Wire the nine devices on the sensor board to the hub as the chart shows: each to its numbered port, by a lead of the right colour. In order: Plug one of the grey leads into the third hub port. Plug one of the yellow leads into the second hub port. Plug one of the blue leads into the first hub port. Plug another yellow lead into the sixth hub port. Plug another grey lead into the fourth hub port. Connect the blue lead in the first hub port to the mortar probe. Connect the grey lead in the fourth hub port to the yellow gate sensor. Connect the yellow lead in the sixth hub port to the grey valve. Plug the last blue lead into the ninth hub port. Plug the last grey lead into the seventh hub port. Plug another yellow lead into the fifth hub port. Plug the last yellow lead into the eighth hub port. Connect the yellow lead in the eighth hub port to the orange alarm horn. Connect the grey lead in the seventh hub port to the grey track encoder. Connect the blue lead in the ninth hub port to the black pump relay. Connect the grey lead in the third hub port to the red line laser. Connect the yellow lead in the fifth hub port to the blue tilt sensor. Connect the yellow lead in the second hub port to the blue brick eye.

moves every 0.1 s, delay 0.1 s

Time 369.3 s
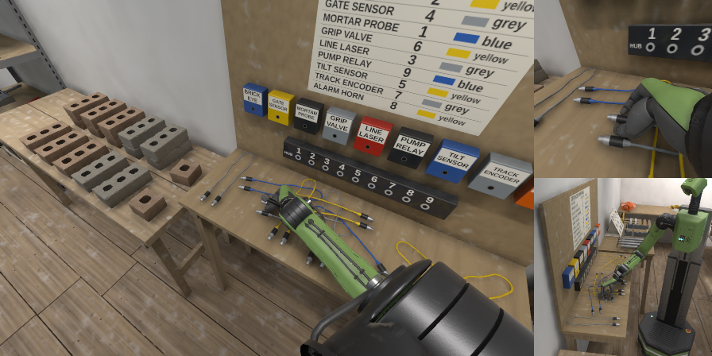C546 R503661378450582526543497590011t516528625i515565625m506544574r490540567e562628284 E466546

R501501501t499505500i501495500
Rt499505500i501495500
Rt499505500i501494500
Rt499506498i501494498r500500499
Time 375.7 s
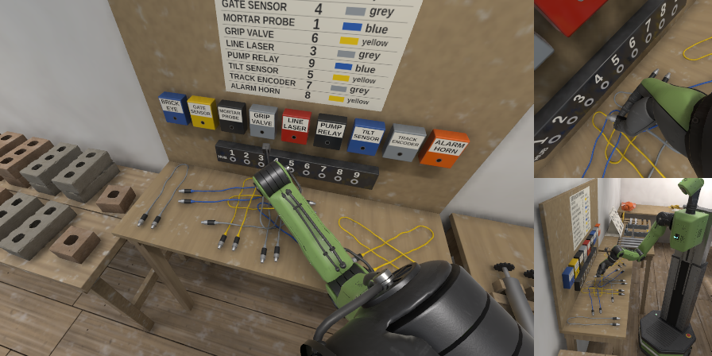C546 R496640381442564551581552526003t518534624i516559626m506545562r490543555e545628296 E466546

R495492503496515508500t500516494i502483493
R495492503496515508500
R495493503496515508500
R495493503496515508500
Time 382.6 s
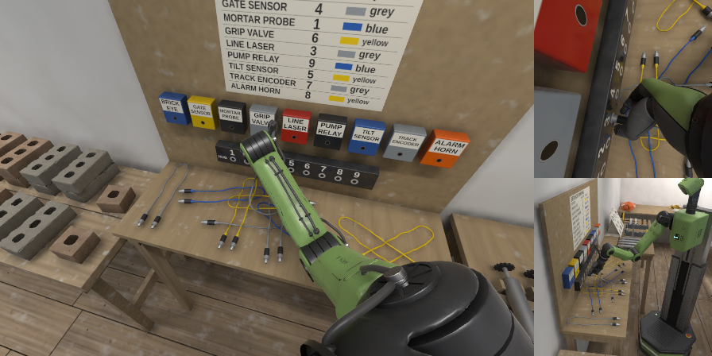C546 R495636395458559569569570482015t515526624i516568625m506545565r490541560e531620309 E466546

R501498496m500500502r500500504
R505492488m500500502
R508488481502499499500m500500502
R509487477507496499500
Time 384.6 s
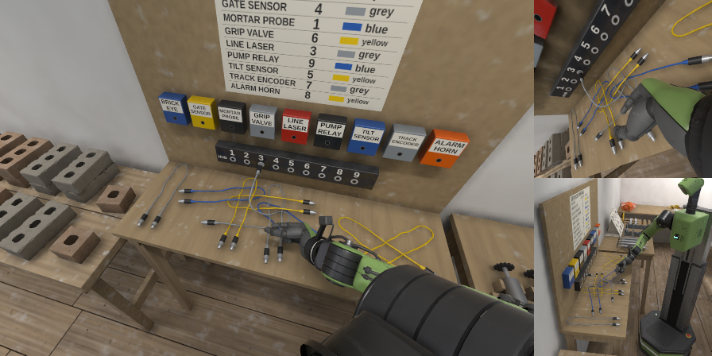C546 R505641338408525529538561569015t515525624i515568625m507543574r490540566e601602269 E466546

R503506488500491500500
R502503494500495500500
R500500498
hold
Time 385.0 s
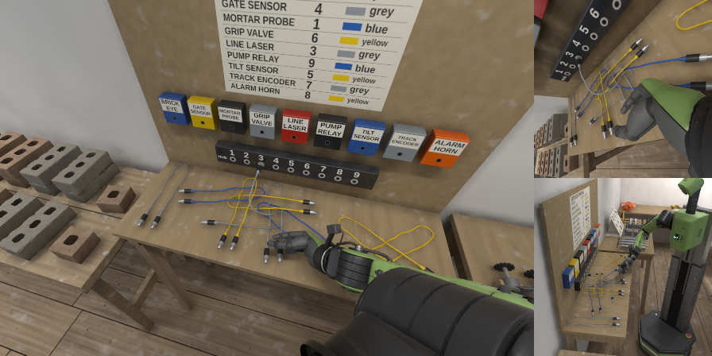C546 R506643333405525518530561573015t515525624i515568625m507543574r490540566e604597270 E466546

hold
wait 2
R500497500
R500492500e500491500
R500485500e500485500
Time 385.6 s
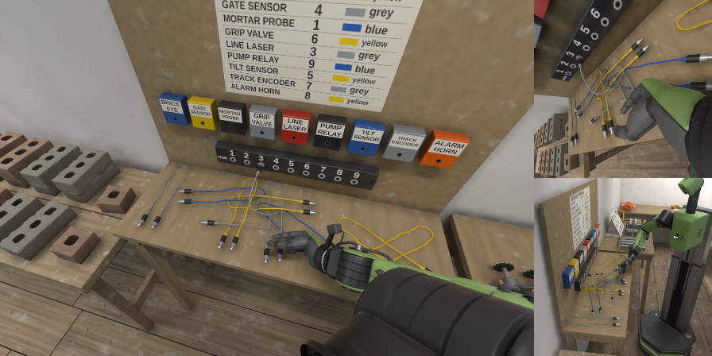C546 R506643333405525518530561573015t515525624i515568625m507543574r490540566e604598270 E466546

R500479500e501479502
R500474500e502473506
R500473499e502473506
R501475499e501475503
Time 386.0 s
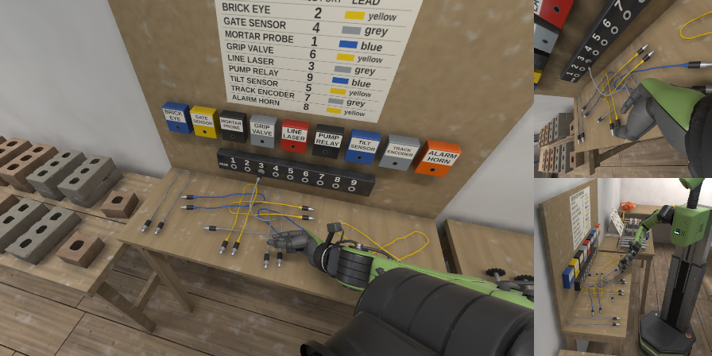C546 R505642333405525518530562573015t515525624i515568625m507543574r490540566e605598272 E466546

R501476500e501477502
R501476500e500477502
R501478500e500479500
R501477499e500478500
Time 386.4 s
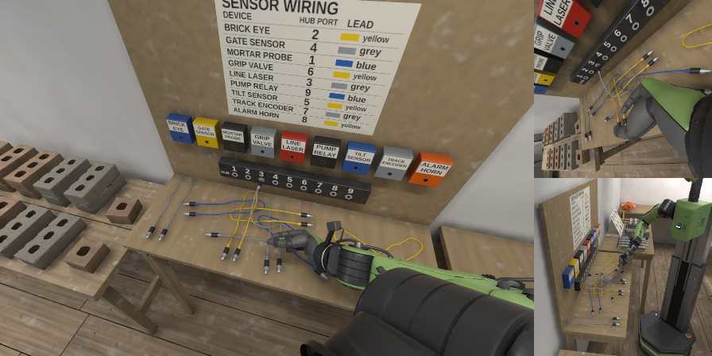C546 R505642334405525518530562573015t515525624i515568625m507543574r490540566e605597273 E466546

R501477499e500479500
R501478499e500478500
R501479500e499479499
R501482500e498483495
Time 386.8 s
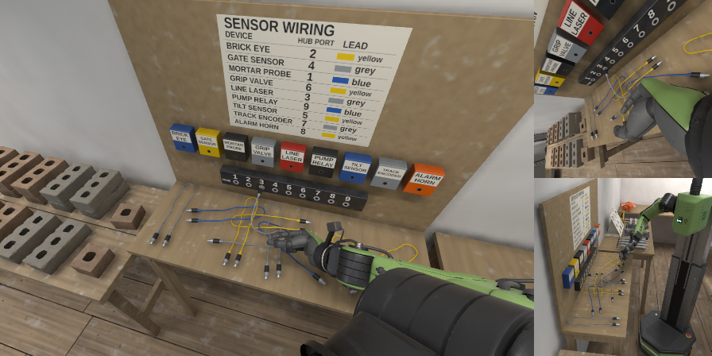C546 R506642333405525518530562573015t515525624i515568625m507543574r490540566e605596272 E466546

R501488500e498489494
R500494499
hold
hold
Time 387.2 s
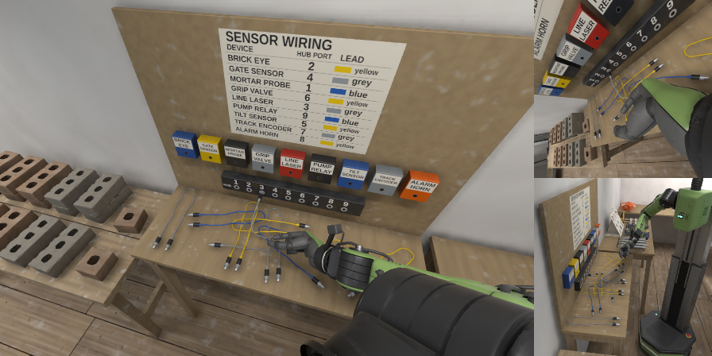C546 R506644333405525518530561573015t515525624i515568625m507543574r490540566e604597270 E466546

hold
hold
hold
B500500504
B500500512
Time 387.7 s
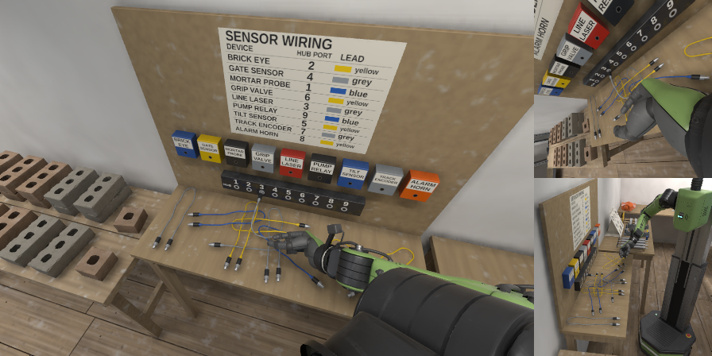C546 R506643333405525518530562573015t515525624i515568625m507543574r490540566e604597271 E466546

B500500521
B500500530
B500500538
B500500545
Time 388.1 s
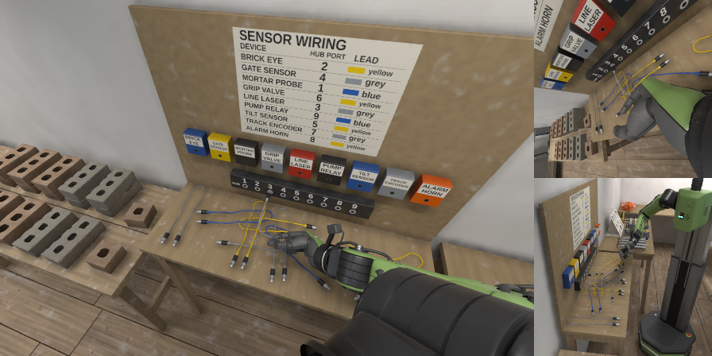C546 R506643333405525518530562573015t515525624i515568625m507543574r490540566e604597271 E466546

B500500552
B500500558
B500500564
B500500569
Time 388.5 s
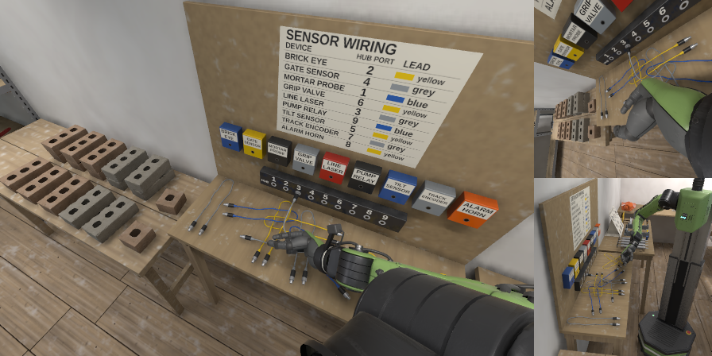C546 R506643333405525518530562573015t515525624i515568625m507543574r490540566e604597271 E466546

R499499500 B500500574
B500500577
B500500580
B500500582
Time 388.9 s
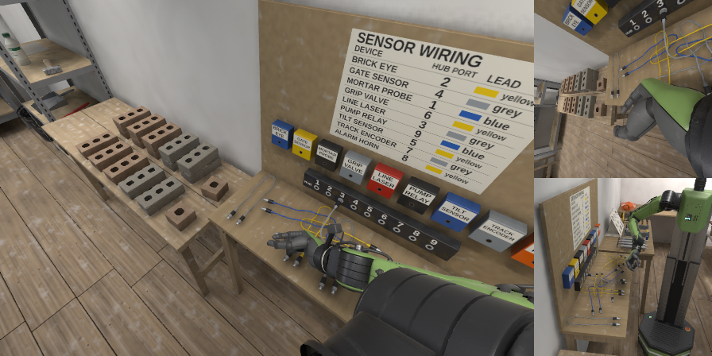C546 R506643333405525518530561573015t515525624i515568625m507543574r490540566e604597270 E466546

B500500583
B500500582
B500500581
B500500579
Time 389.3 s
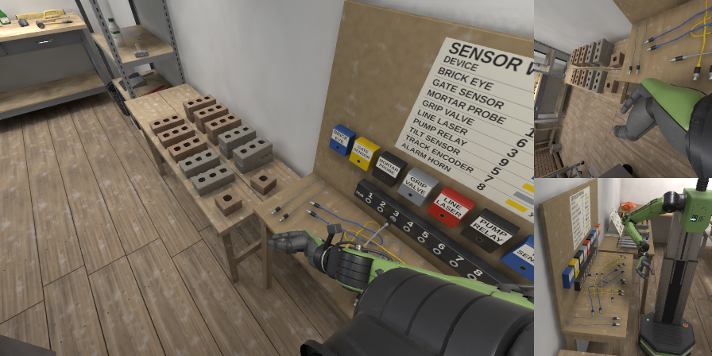C546 R506643333405525518530561573015t515525624i515568625m507543574r490540566e604597270 E466546

B500500577
B500500573
B500500568
B500500562
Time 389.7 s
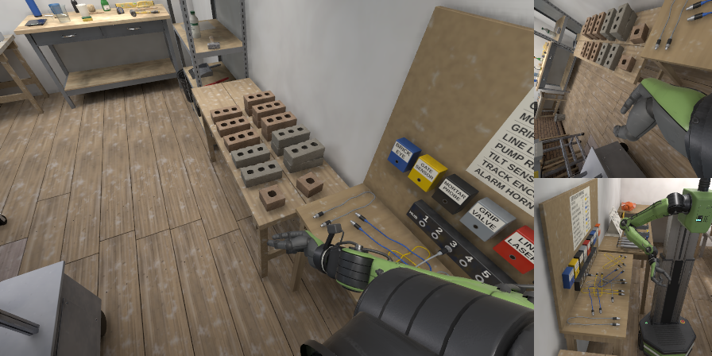C546 R506643333405525518530561573015t515525624i515568625m507543574r490540566e604597270 E466546

B500500556
B500500550
B500500543
B500500535
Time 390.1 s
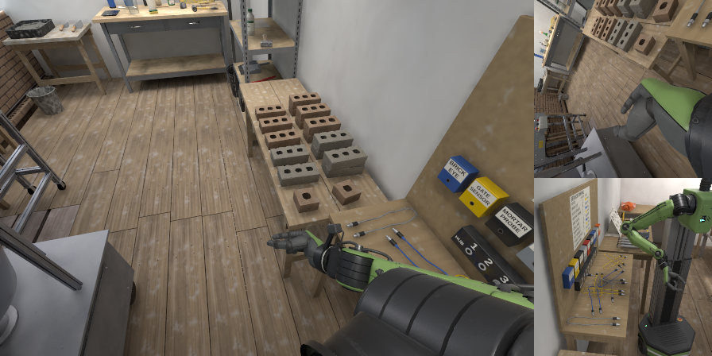C546 R506643333405525518530561573015t515525624i515568625m507543574r490540566e604597270 E466546

B500500526
B500500518
B500500510
R501501500
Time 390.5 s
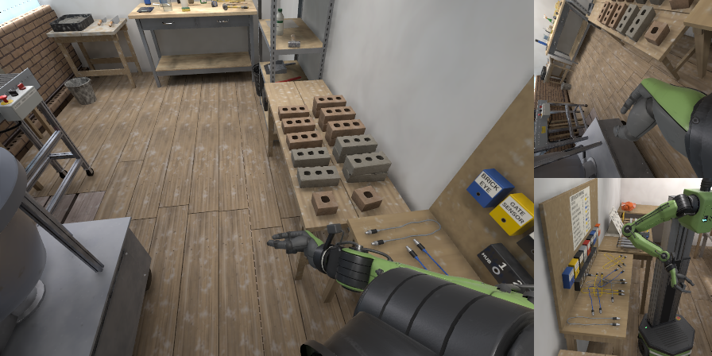C546 R506643333405525518530561573015t515525624i515568625m507543574r490540566e604597270 E466546

hold
hold
hold
R505508499500496499500
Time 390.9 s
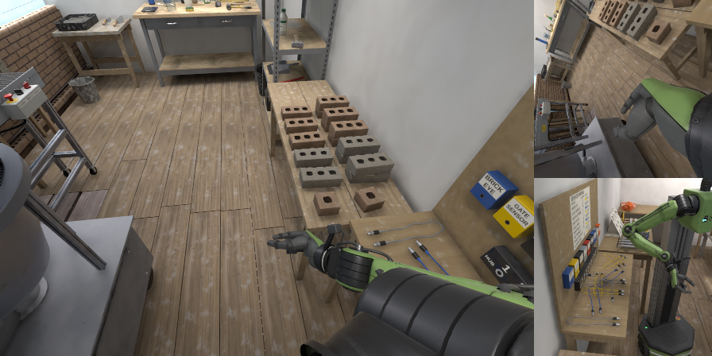C546 R506643333405525518530561573015t515525624i515568625m507543574r490540566e604597271 E466546

R512517499501492499500
R521526498502489498500
R529530496503487498500
R537531494503485497500
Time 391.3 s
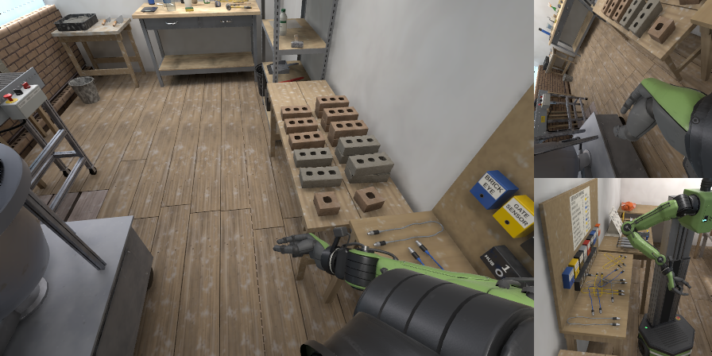C546 R511650333404526509523560577015t515525624i515568625m507543574r490540566e607593272 E466546

R542529492504485497500
R545525490505485497500
R546521489505486497500
R548518488506488497500
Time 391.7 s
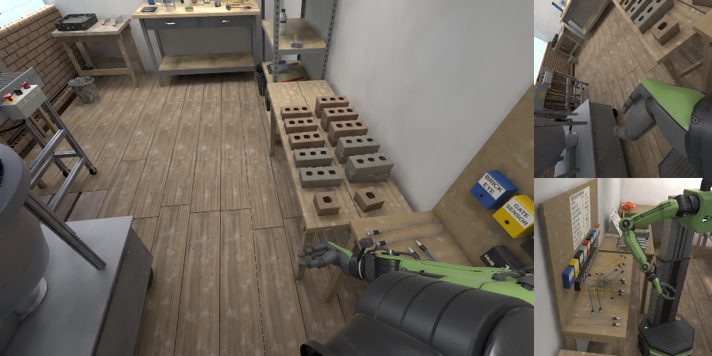C546 R528663329405530489507554584015t515525624i515568625m507543574r490540566e609586275 E466546

R549516487507489496500
R549513486507490496500
R549511485507490496500
R549510485508491495500
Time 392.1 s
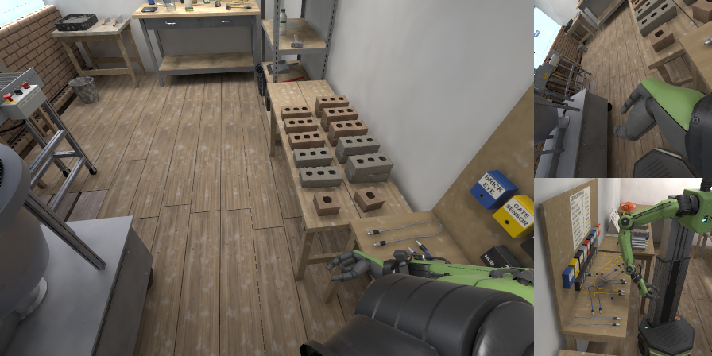C546 R550670323410537476495546589015t515525624i515568625m507543574r490540566e611583275 E466546

R549508484509492494500
R549508483509493494500
R548507482509495494500
R548507481509495493500
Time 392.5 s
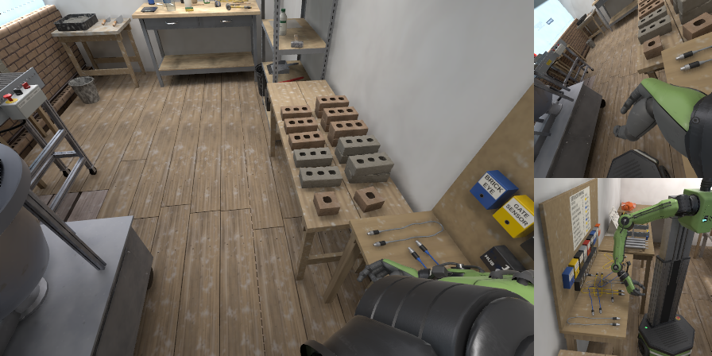C546 R575675315418549471487533593015t515525624i515568625m507543574r490540566e611583271 E466546

R548508479510496491500
R547509478511497490500
R546510477511498489500
R544511477511498488500
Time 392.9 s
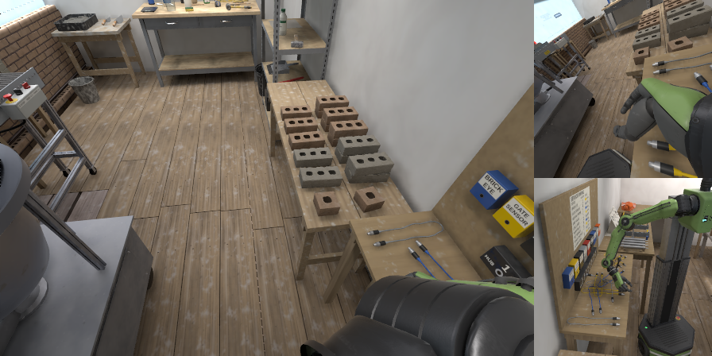C546 R597680306427564476485520597015t515525624i515568625m507543574r490540566e611587265 E466546

R540512478510499488500
R533512481509500489500
R526511484508500490500
R519509487506500492500
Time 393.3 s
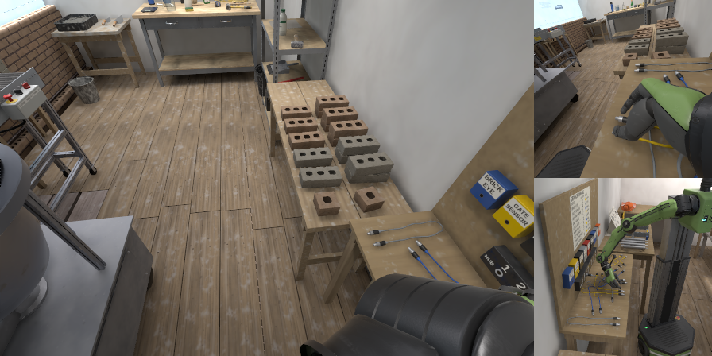C546 R612684299438577485486509599015t515525624i515568625m507543574r490540566e609591261 E466546

R513507490504500494500
R506504494502500496500
hold
R500500501
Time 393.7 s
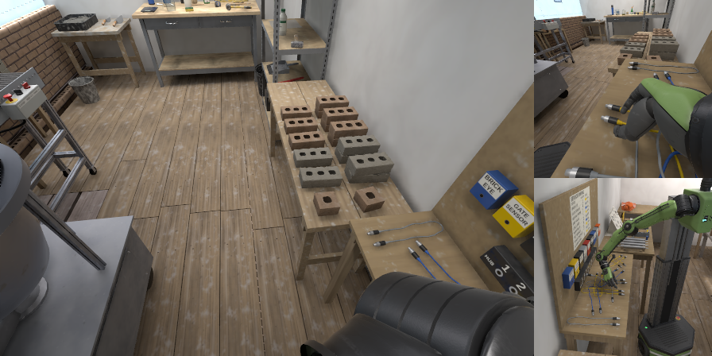C546 R618688294445583490487503599015t515525624i515568625m507543574r490540566e607595259 E466546

hold
hold
hold
R492503502500499500500
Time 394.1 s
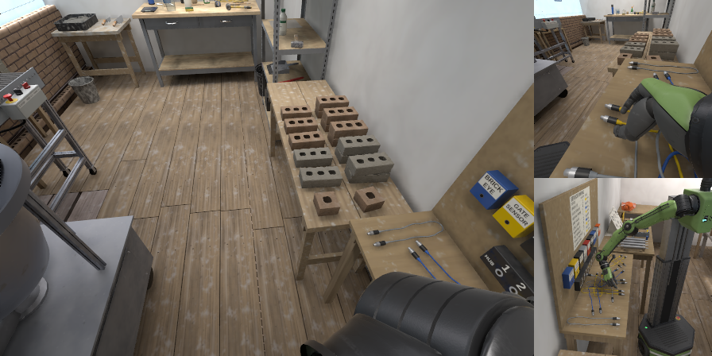C546 R618688295445583490487503599015t515525624i515568625m507543574r490540566e607595259 E466546

R485506504
R486509505500499499500
R490510504500500498500
R493512502501501497500
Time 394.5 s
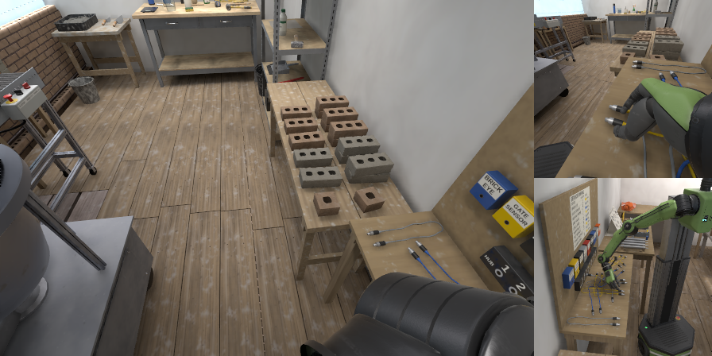C546 R613691296447584489486503599015t515525624i515568625m507543574r490540566e607595258 E466546

R494512500502502497500
R496511499
R497508499501502498500
R499504500
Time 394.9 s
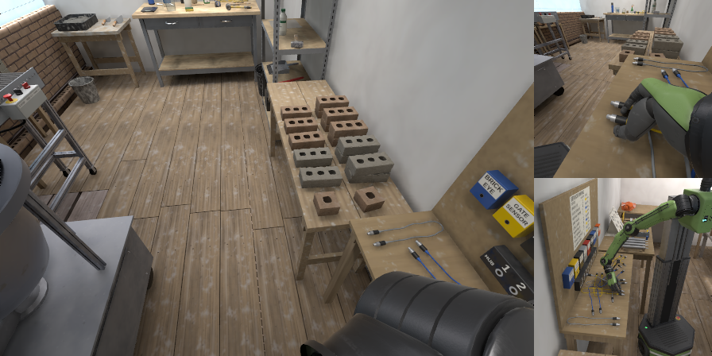C546 R612696296449586492488502599015t515525624i515568625m507543574r490540566e605597257 E466546

hold
Ri499500500
Rt500506499i500494499m500500499r500500499
Rt501511498i501489497m500500497r500500497
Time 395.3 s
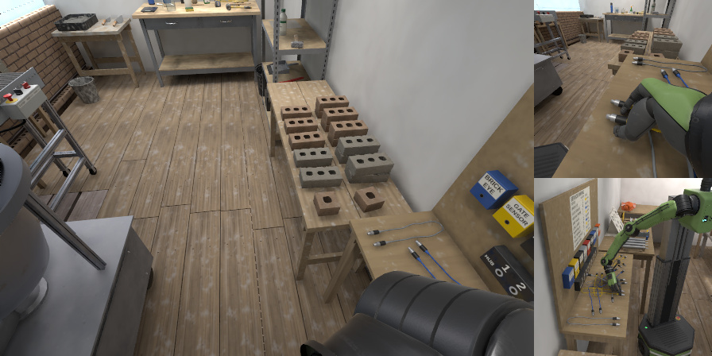C546 R612696297449586493488501599015t515525624i516567625m507543574r490540566e605598257 E466546

Rt501513497i501487496
Rt501508498i501493498m500500497r500500497
Rt499500501i499501501m500500497r500500497
R499500500t499494502i499506502m500500497
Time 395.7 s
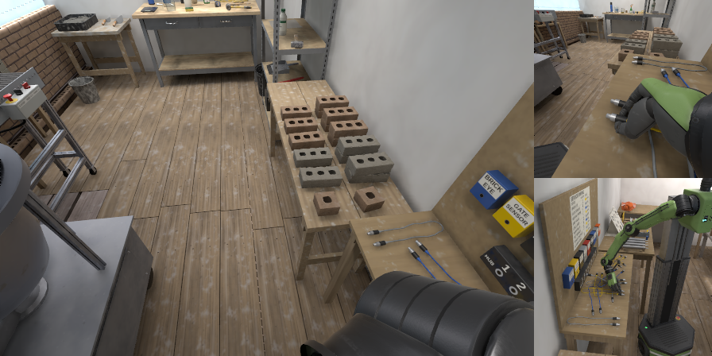C546 R612696296449586493488502599004t516533623i516560624m507543570r490540562e605598257 E466546

Rm500501499r500501499
Rm500500502r500501502
Ri499505501r500500503
Rm500500503r500500503
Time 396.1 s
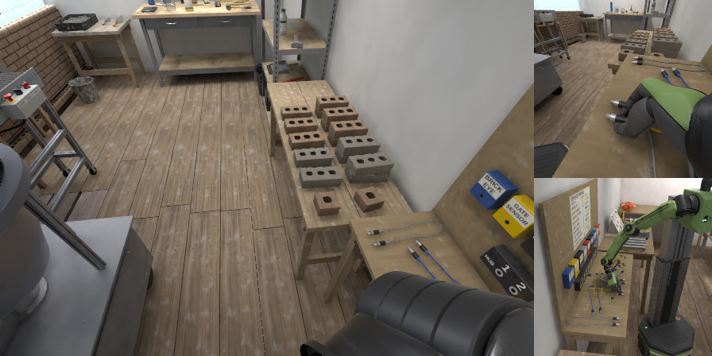C546 R612696297449586492488502599008t516530624i516562624m507543570r490541562e605598257 E466546

hold
hold
hold
Rt499505499i500495500m499500501r500500501
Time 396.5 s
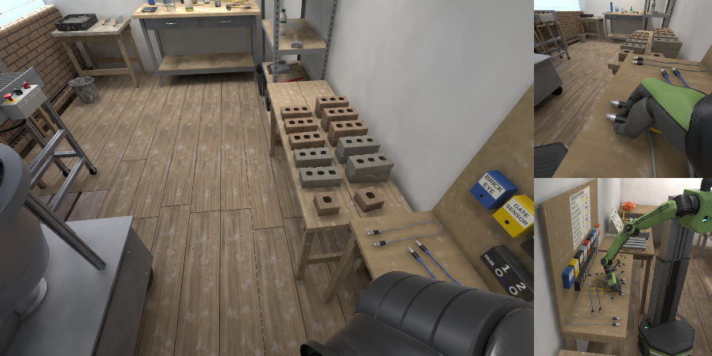C546 R612696297449586492488502599009t516529624i516563625m507544572r490541564e605598257 E466546

Rt500514496i502487496m500500499r500500499
Rt502524492i504478492m500500497r500500497
Rt502524490i504476489
R499499500500499500500i504478490m500500497r500500497
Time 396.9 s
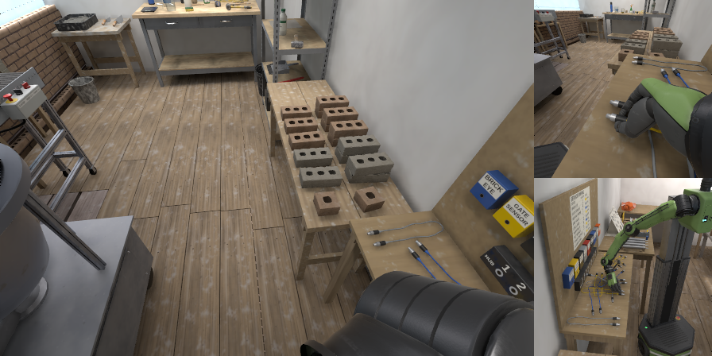C546 R612696296449586492488502599002t516534623i517559624m507544570r490541562e605598257 E466546

R499494500499499501500i502478490m500500497r500500497
R500490500499498502500t503521492i503480491m500500497
R500487500499497503500t502513496i502488496m500500497r500501497
R500487501498497503500t502508498i499491497m500500497
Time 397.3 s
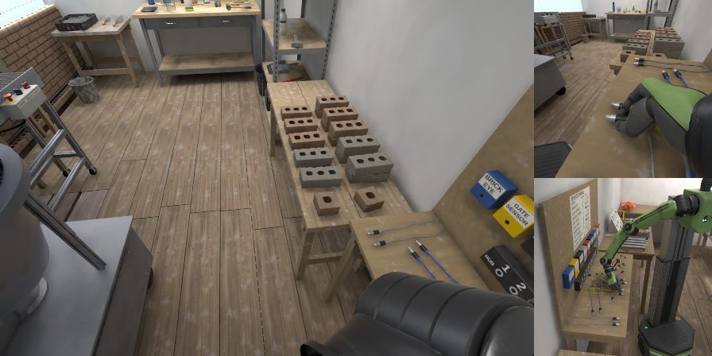C546 R611694296448585490486503599001t515535623i523558624m507544566r490541559e606596257 E466546

R500488500498498503500t504507498m500500497r500501498
R500491500499498503500t506508498m500501498r500501498
R500495500i500491497
hold
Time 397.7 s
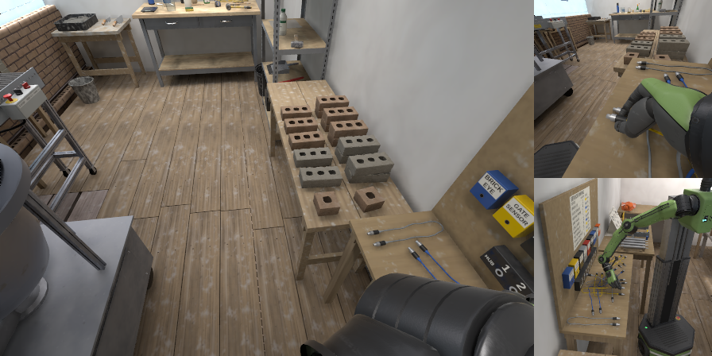C546 R611689296445582487482504598004t517533624i516559624m507544563r490542556e608593259 E466546

Rt500511497i501491497
hold
hold
hold
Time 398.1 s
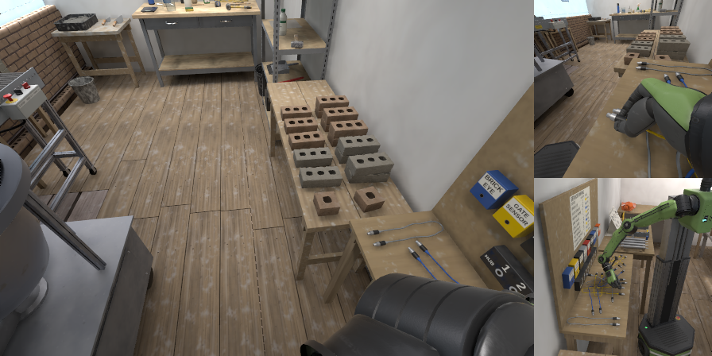C546 R611689296445582486482504598003t517534624i516560624m507545563r490543555e608593259 E466546

hold
hold
hold
hold
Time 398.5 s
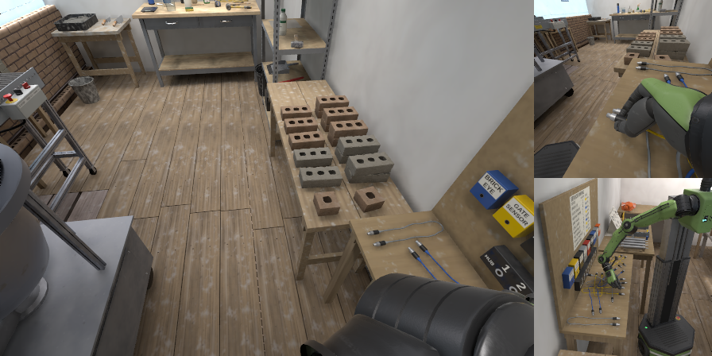C546 R611689296445582486482504598003t517534624i516560624m507545563r490543555e608593259 E466546

hold
hold
hold
hold
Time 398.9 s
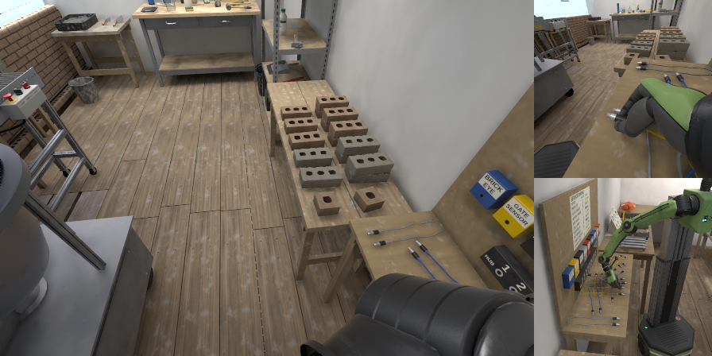C546 R611689296445582486482504598003t517534624i516560624m507545563r490543555e608593259 E466546

hold
hold
hold
hold
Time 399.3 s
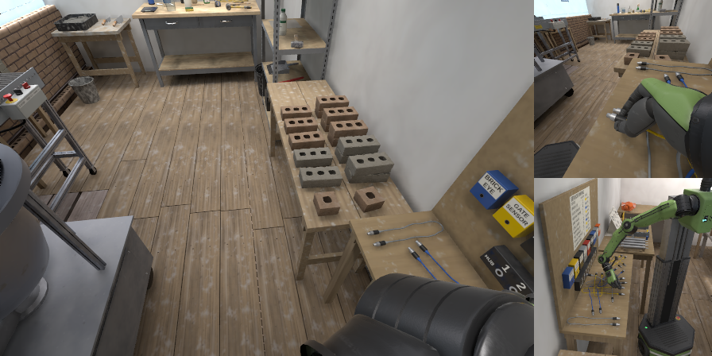C546 R611689296445582486482504598003t517534624i516560624m507545563r490543555e608593259 E466546

R502499511498502498500t499512496i502488496
R505498524495503495500t499513496i502486496
R506497536493505492500t500514495
R506497543492508491500i503485495
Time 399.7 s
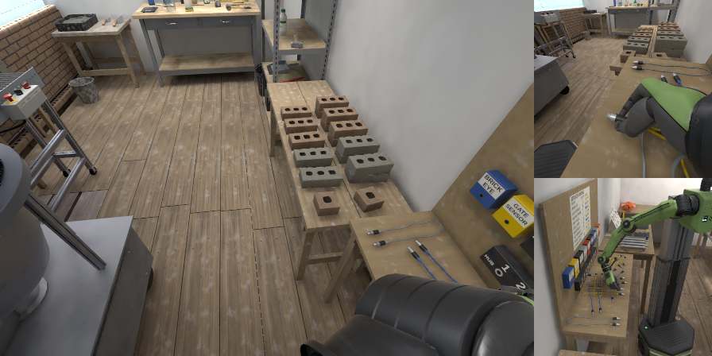C546 R613689303448584484486510598003t516534624i516559625m507545563r490543555e609591262 E466546

R505497545492509489500
R504498543493510487500t502518494i503481493
R503499539496511487500t502521492i503478490
R502499535497512487500t503524490i504475488
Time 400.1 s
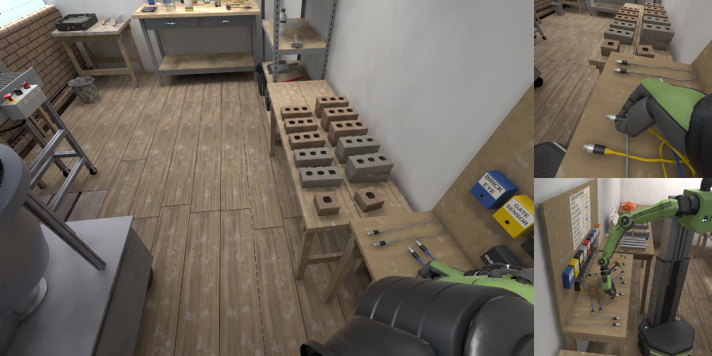C546 R615688322460590481503522598002t516534623i516559625m507545563r490543555e612582273 E466546

R501500530499512486500t503528488i505472486
R499501525501511486500t504531486i505469484
R498501519502511487500t503524490i503476489m500501499r500501500
R498500515503512487500t502516494i502484493
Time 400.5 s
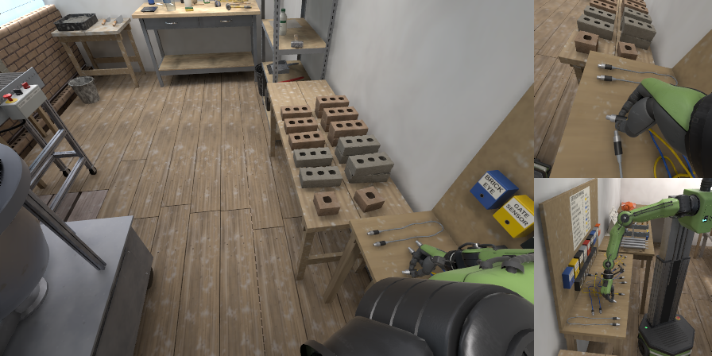C546 R616688335478596486526520594002t515535624i516559625m507545563r490543555e612575282 E466546

R497499511503512487500t502514495i502486494
R496498507504512487500
R496496503504512487500t503517494i503482493
R495494500504511487500t503521492i504478491
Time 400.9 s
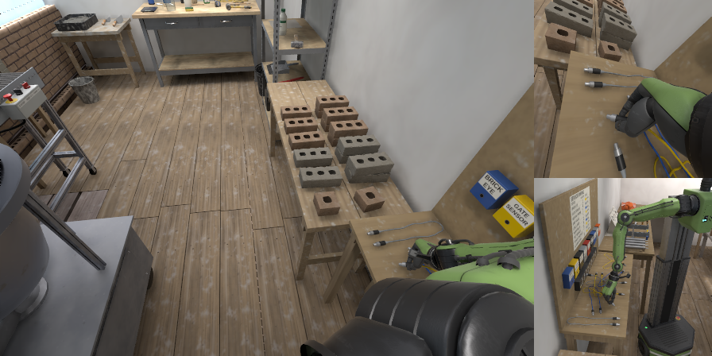C546 R615688339493599493544509589003t515535623i516560625m507546562r490544555e611574284 E466546

R495491497504511487500t504524490i505475489
R495488495505511488500t504527488i506472487
R495486493505511488500t504530486i506469484
R495484491505511488500t504532485i506468483
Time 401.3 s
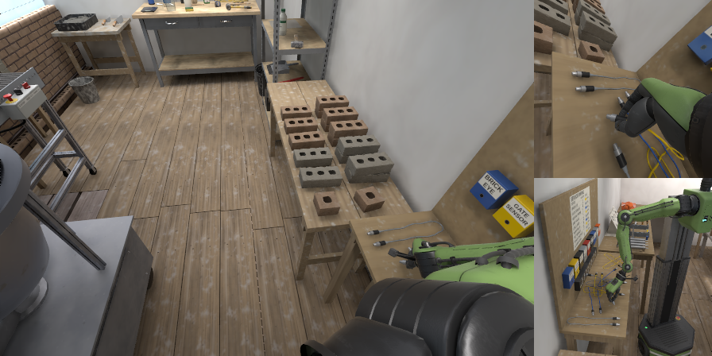C546 R613683338510599500559494581002t516535623i516559625m507546562r490544555e611573285 E466546

R495483490505510489500
R495483490504509491500i506468483
R496485491504508492500
R497488492503506494500
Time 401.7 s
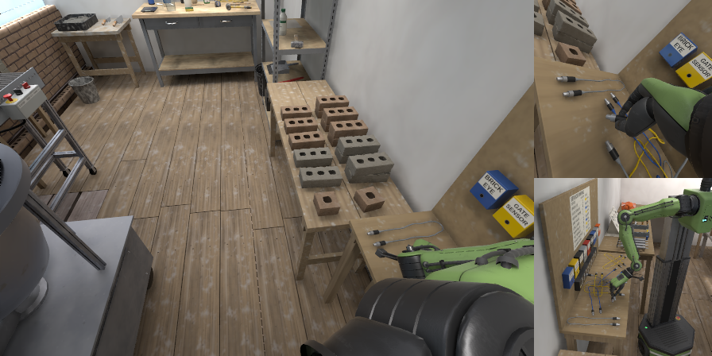C546 R612675333527596505568477569002t516535624i516559625m507546562r490544555e611573285 E466546

R498494495501503497500
R500498499500501499500t504529486i505471485
R500500500t504521491i504478490
Rt502513496i502486495
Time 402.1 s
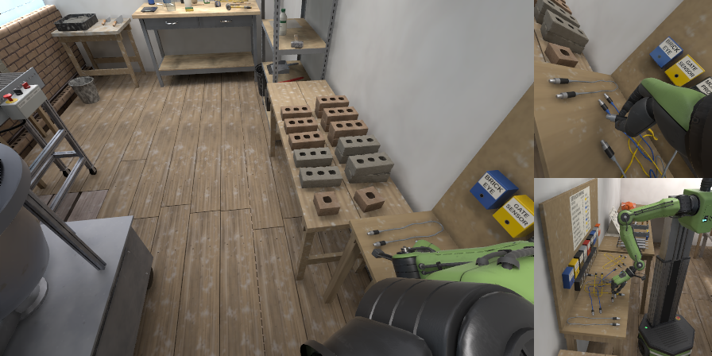C546 R612674332530595505570475567002t516535623i516559625m507546562r490544555e611574284 E466546

hold
hold
Rt502515495
B502500497
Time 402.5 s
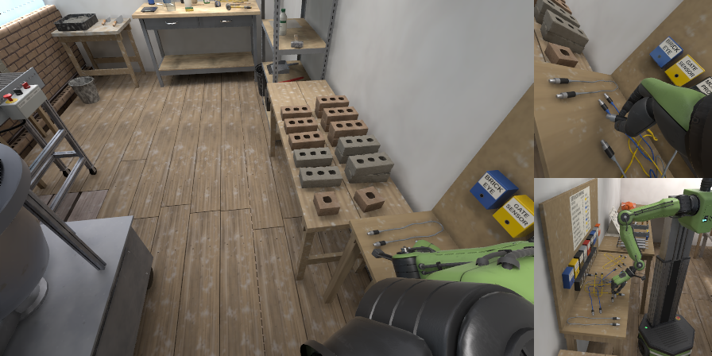C546 R611674332530595505570475567003t516534624i516559625m507546562r490544555e611574284 E466546

B506500488
R500500500 B512500476
R501500500 B518499464
R501500500500501500500 B523499454
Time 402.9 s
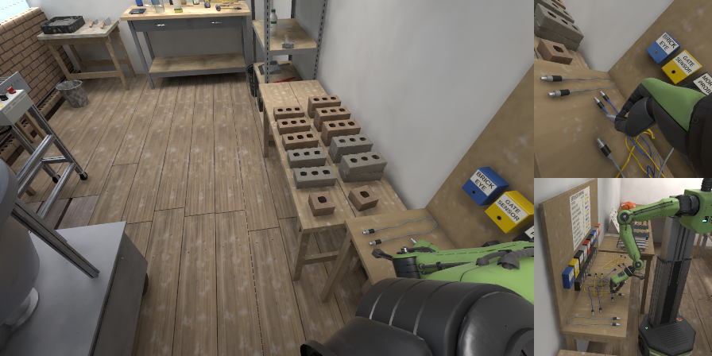C545 R611674332530595505570475567003t516534624i516559625m507546562r490544555e611574285 E466546

B527499447
B530498439
R500500499 B533498431
B536498428
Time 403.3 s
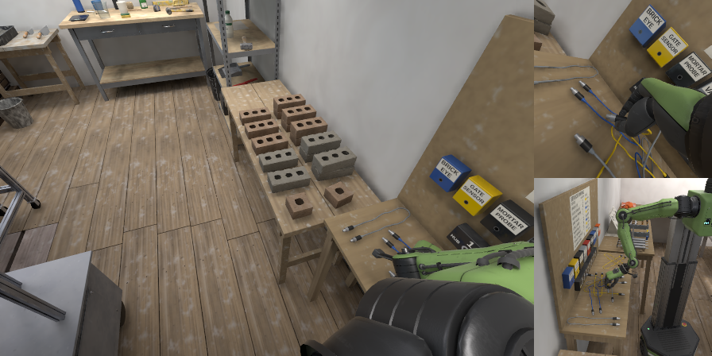C546 R612674332530595505570475566003t516534624i516559625m507546562r490544555e611574284 E466546

B538497425
B539497421
B539497422
R501499500 B539497424
